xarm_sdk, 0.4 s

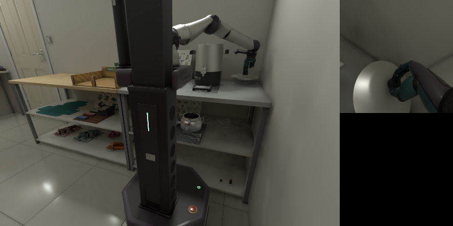R 727 -384 877, 17 0 -98, 98 0 17, 27, tips 16 26 124, 23 69 125, 6 69 125, -10 41 57, -22 41 51. Base. Camera -665 -300 1044, 86 35 -37, 37 -93 -2
arm.set_servo_cartesian([726.7, -384.1, 876.9, 170.0, 0.0, 90.1])
arm.set_gripper_position(242)
arm.move_thumb(15.5, 26.5, 124.2)
arm.move_index(23.4, 69.1, 124.9)
arm.move_middle(6.0, 68.5, 124.9)
arm.move_ring(-9.7, 41.2, 56.8)
arm.move_little(-21.8, 41.5, 51.1)
base.move(0.0, 0.0, 0.0)

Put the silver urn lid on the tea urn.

arm.set_servo_cartesian([726.6, -383.5, 997.4, 170.1, 0.0, 90.1])
arm.set_gripper_position(111)
arm.move_thumb(18.1, 53.0, 114.6)
arm.move_index(21.6, 55.2, 121.1)
arm.move_middle(5.8, 54.9, 120.0)
arm.move_ring(-10.7, 42.2, 55.8)
arm.move_little(-21.5, 41.6, 50.6)
